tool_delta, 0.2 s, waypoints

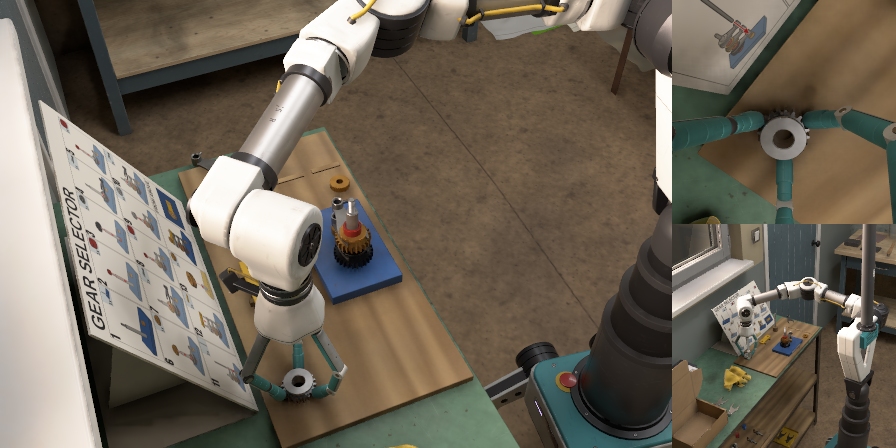R -81 887 543, 0 100 0, 85 0 53, 39, tips 0 -27 199, 22 12 199, -22 13 198. Base. Camera 911, -3 73 68, 100 4 0

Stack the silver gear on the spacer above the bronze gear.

R513520447500500500485t500514497i482489494m518490494 B500501500
